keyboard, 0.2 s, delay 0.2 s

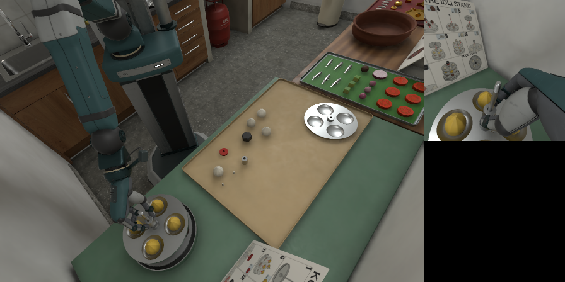R -252 560 179, 43 88 -17, -37 0 -93, 8, tips 16 30 124, 15 61 125, 7 45 63. Camera 705, -11 79 60, 99 14 0

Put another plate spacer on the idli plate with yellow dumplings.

> f1 x8
